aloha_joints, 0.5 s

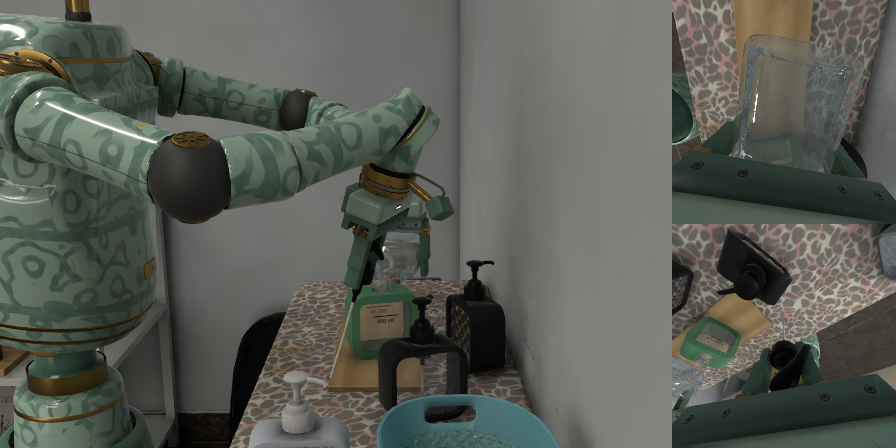R joints 81 35 -70 84 139 -130 -63, 495 -184 952, -28 13 -95, -37 -93 -2, 33. L joints 84 21 -87 81 108 -107 -7, 535 106 879, 2 7 -100, 98 -20 0, 95. Torso joints 313. Base. Camera 553 -1241 1260, -8 97 -22, 100 8 -3
[1.458, 0.366, -1.527, 1.412, 1.885, -1.863, -0.128, 0.87, 1.407, 0.604, -1.230, 1.465, 2.423, -2.262, -1.097, 0.30, 0.313, 0.000, 0.000, 0.000]

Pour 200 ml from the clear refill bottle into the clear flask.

[1.472, 0.355, -1.541, 1.411, 1.893, -1.887, -0.103, 0.76, 1.406, 0.605, -1.230, 1.467, 2.423, -2.262, -1.096, 0.22, 0.314, 0.000, 0.000, 0.000]
